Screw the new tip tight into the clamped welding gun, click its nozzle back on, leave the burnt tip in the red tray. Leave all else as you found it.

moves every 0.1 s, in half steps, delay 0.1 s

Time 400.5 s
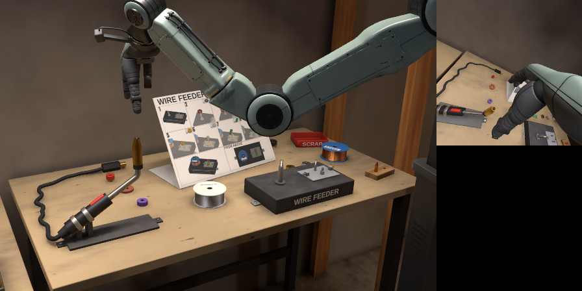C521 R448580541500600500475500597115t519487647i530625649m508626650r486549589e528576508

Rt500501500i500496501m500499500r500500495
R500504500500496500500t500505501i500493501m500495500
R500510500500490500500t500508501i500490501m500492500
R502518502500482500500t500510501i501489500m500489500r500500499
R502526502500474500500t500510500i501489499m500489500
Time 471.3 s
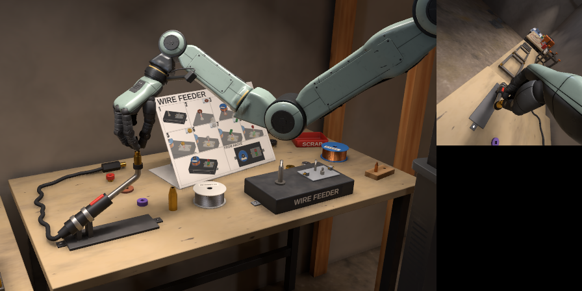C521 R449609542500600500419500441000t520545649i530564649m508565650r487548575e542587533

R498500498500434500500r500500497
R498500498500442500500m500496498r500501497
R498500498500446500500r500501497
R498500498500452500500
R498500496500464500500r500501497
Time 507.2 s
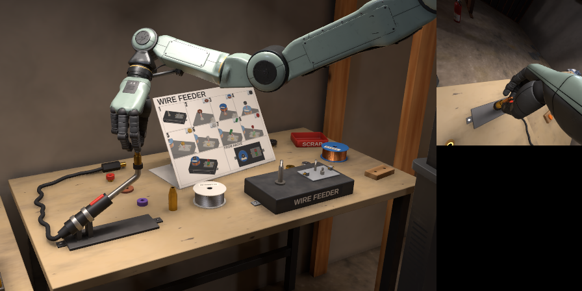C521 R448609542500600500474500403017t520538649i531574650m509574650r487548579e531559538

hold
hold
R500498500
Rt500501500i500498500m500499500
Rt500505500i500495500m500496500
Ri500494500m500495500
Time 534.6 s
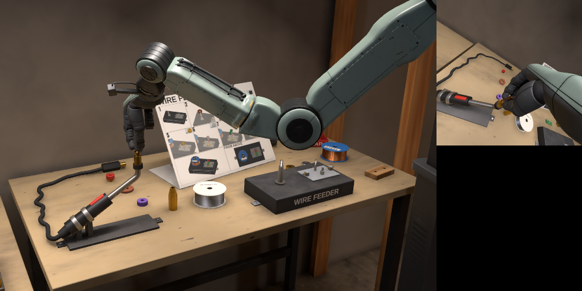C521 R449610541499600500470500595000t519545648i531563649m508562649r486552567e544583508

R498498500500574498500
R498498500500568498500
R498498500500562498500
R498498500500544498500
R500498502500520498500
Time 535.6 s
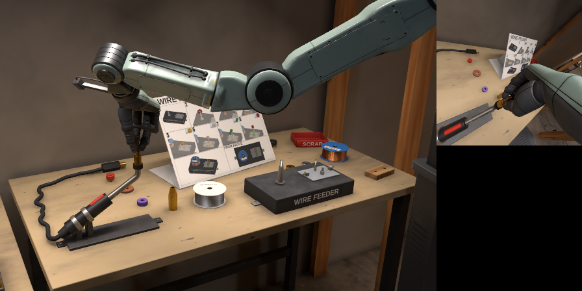C521 R449609541500600500538500592000t519545648i531564649m508563649r486552567e526563507

R500498500500496500500
R500500500500486500500i500501500m500501500
R500500500500472500500t500499500i500501500m500502500
R500500502500454500500t500497500i500504500m500504500
R500500502500440500500t500494500i500508500m500511500r500498504
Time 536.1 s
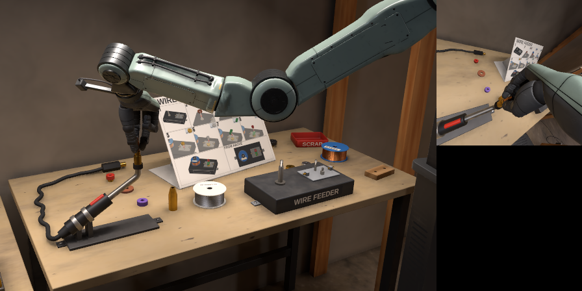C521 R449609541500600500523500597003t519543648i531566650m508564649r486552567e529567506

R500500500500434500500i500508500m500512501r500499506
R500500500500428500500m500511501r500499506
R500502500500422500500t501499501m500503501r501499507
R502502500500422502500t501500500m500499500
R502500500500422502500m500497500r501498505
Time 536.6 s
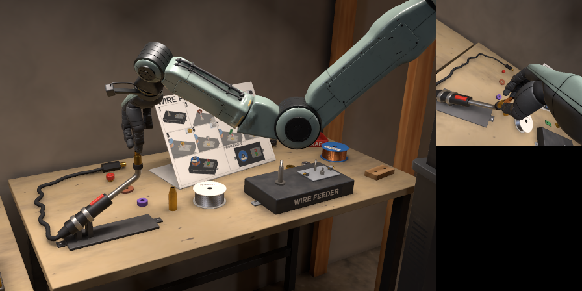C521 R448609541501600500455500590019t519537649i531574649m508577650r486550576e543583508

R502500500500422500500
R500502500500424500500r500499502
R500502500498426500500
R500500502498426500500
R500500502498426500500
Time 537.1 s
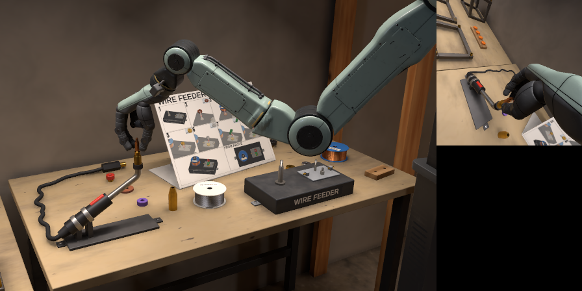C521 R449609541500600501407500537017t520538648i531574649m508574650r487548579e553590515

R500502500498426500500
R500502500498426500500
R500500500498426498500
R500500500498424498500
R500500500496422498500
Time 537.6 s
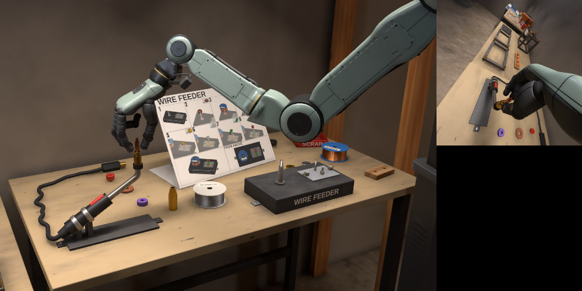C521 R448609541500600502406500466017t520538648i531574649m508574650r487548579e551585526

R502500500496426498500
R502500500498432498500
R500500500498434498500
R500498500498440498500
R500498500500450500500
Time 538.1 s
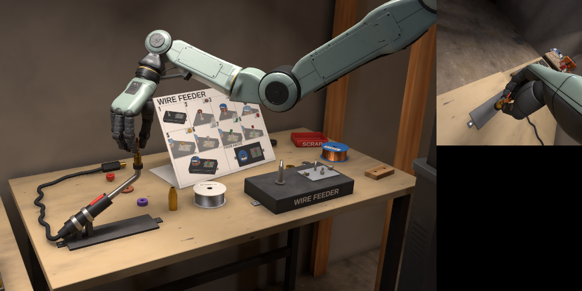C521 R448610541500600500443500418017t520538648i531574649m508574650r487548579e538570535

R502498500500454500500
R500498500500456500500
R500498500500470500500
R500500498500488500500
hold
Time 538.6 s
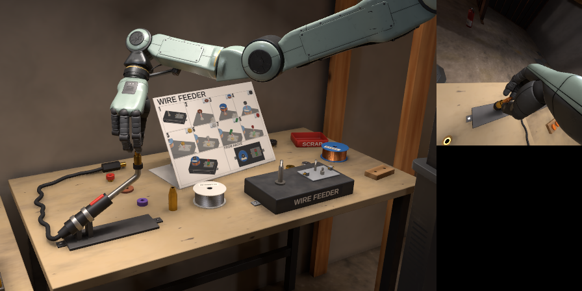C521 R448609541500600500481500402017t520538648i531574649m508574650r487548579e528553539

hold
R500498502
hold
Rt500501500i500499500m500498500
Rt500504500i500496500m500495500
hold
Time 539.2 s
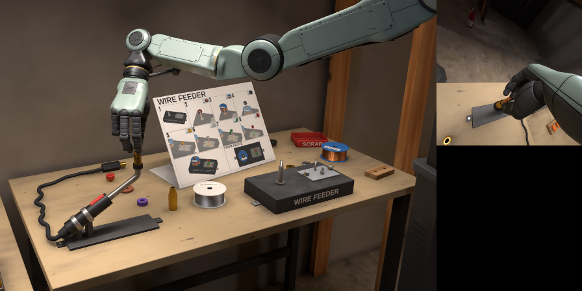C521 R448609541500600500482500402017t520538648i531574649m508574650r487548579e528552539

Ri500496500m500495500
Rt500501500i500496500m500495500
Rt500498500i500496500m500495500
Ri500496500m500495500
R502500500500502500500i500496500m500496500
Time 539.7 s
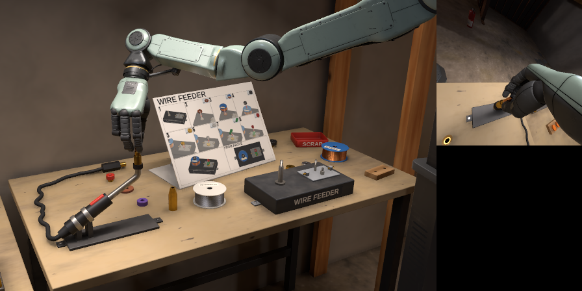C521 R448609542500600500482500402007t520541648i531568650m508566650r487548579e528552539

R502500500500504500500i500496500
R500500500500516500500t500501500i500499500m500500499
R500500500500528500500t500505499i499499499m500498499r500500499
R502500500500540500500t501510498i499497499m500496498r500500497
R502500500500550500500t501513496i498495498m500494497r500500496
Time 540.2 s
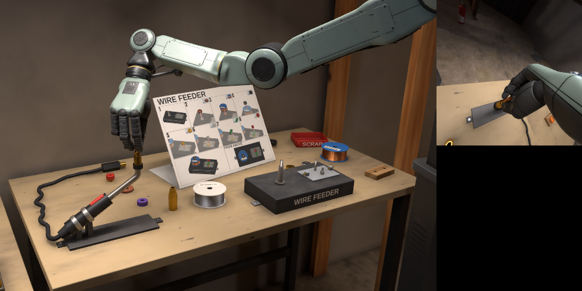C521 R448609541500600500473500404005t520539648i531564650m508563649r487548579e531559538

R500500500500554500500t501511497m500495498
R500500498500556500500t501511497i499495498m499495498r500500497
R500500498500566500500r500500497
R500500498500574500500r500500497
R500500498500578502500m500496498r500500497
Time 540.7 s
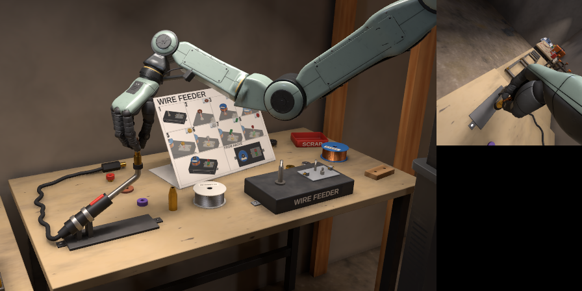C521 R448609542500600500425500434000t519543648i531563649m508560649r487548574e543576533

R500500498500578502500r500501497
R500500498500576500500
R500500498502576500500r500501497
R500500496502574500500
R500500496502574500500
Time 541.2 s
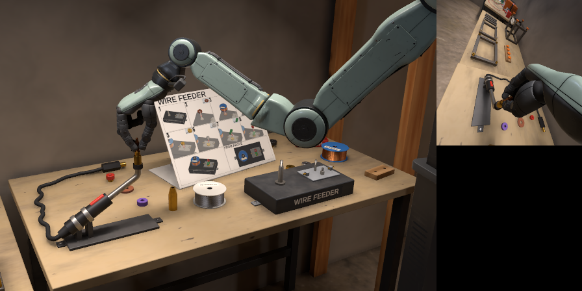C521 R449609542500600500400500502000t519544648i531563649m508560649r487549570e553588522

R498500498500574498500t501511497m500495498r499502499
R498500498500576498500
R498500496502578498500
R498500496502578498500
R498500496502578498500
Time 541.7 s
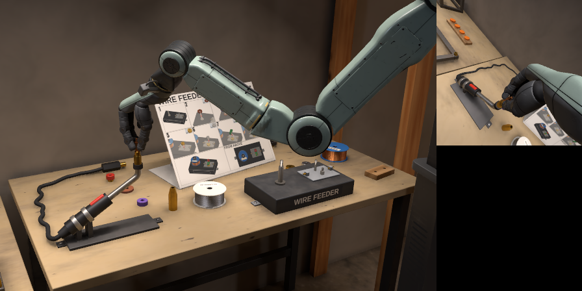C521 R449609542500600499427500568000t520544648i531563649m508560649r486551568e551589512

R498500496502578498500
R496500498502578498500
R496500498500578498500
R496500498500574498500
R496500498500566498500
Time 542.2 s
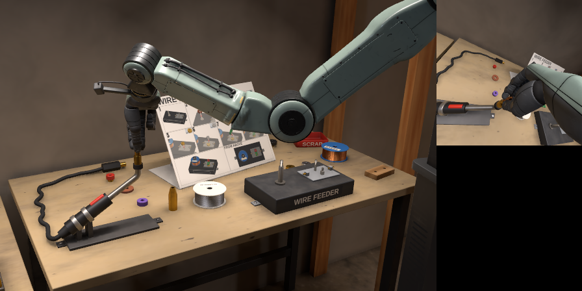C521 R449609542499600500494500600000t520544648i531563649m508560649r486552568e538577507

R498500498500560498500
R498498498500542498500
R498498500500518498500
hold
hold
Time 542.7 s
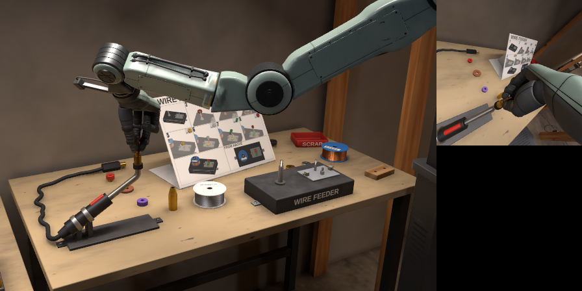C521 R449609541500600500538500593000t520544648i531563649m508560649r486552568e527563507

Rt500507498i499496499m499496498
R498500500t500502500i500499500m500499500
Rt500499500i500501500m500501500
R498500498500496500500
R498500498500484500500t500499500i500501500m500501500
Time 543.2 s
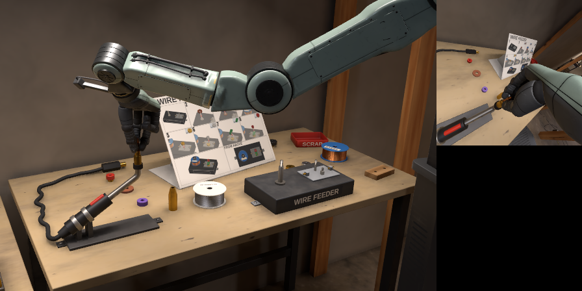C521 R449609541500600500538500593001t520543649i531564650m508561650r486552568e526563507

R498500500500470498500t500499500i500501500m500501500
R498500500500454498500t500496500i500504500m500504500
R498500500500440500500t500493500i500509499m500512500r500498504
R498500502500432500500t500495500i499510500m500516500r501497507
R498500502500426498500i500506500m500516500r501497508
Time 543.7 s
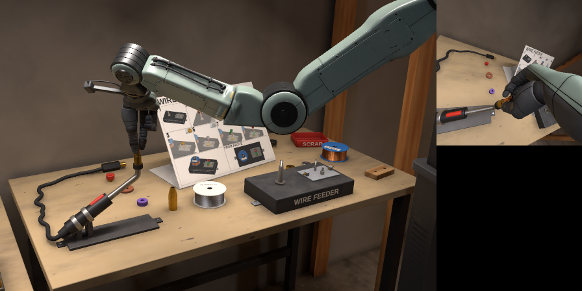C521 R449609541499600500499500600012t520538648i531571649m508568649r486550570e535574506

R500502500500422498500t500501500i500501501m500507500r500499507
R502502500500420500500m500499500r500500505
R502500500500422500500m500496501
R502500500500422500500m500496501
R502502502500422500500r500500501
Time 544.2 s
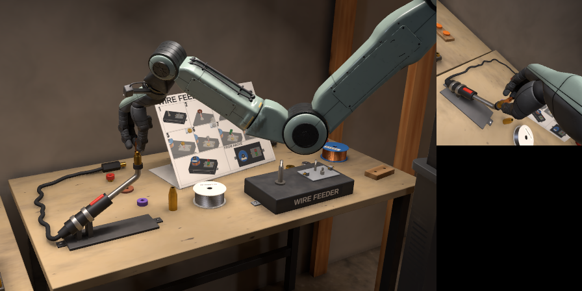C521 R448609541500600500437500578018t520538648i531574650m508576649r487548579e549587510

R500502502498424500500
R500502500498426500500
R500502500498426500500
R500502500498426500500
R500500502498426500500
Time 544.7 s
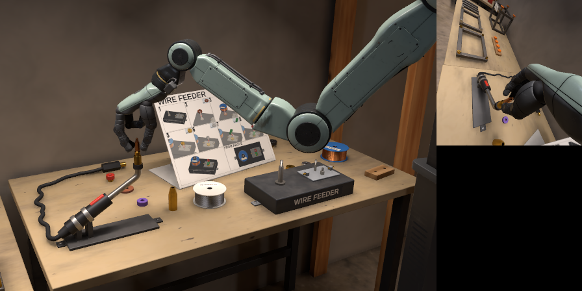C521 R449609541500600501400500510017t520538649i531574650m508574650r487548580e553589519

R500500502498424500500
R500500502498422500500
R500500500498422498500
R500500500498426498500
R502500500498428498500
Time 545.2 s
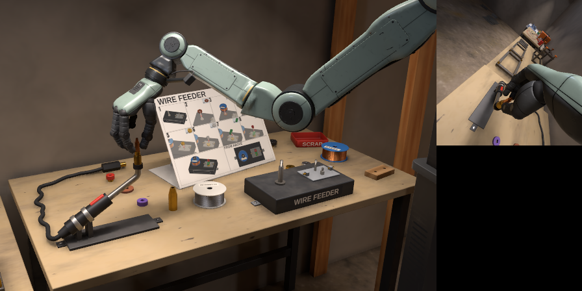C521 R448609541500600501419500441017t520538649i531574650m508574650r487549580e546580530

R502500500500432500500
R500498500500440500500
R500498500498446498500
R500498500498458498500
R500498500500480500500
